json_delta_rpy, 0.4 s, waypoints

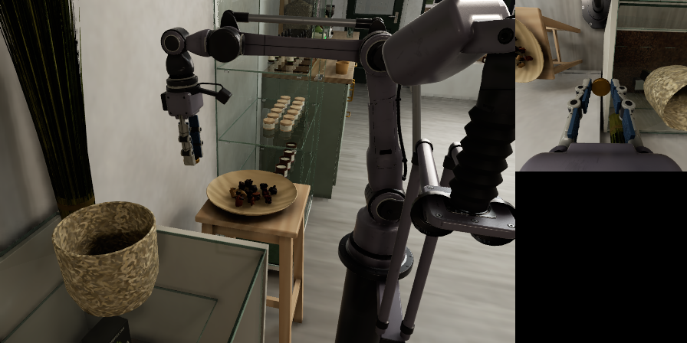R 425 47 1113, -9 -1 -100, -1 100 -1, 33. Camera 102 781 1464, 21 -87 -44, -97 -25 3

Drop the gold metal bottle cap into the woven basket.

{"arm": {"position": {"x": 38.7, "y": 141.5, "z": 6.3}, "rotation": {"roll": 0.8, "pitch": -4.0, "yaw": 0.9}, "grip": 0.23}}
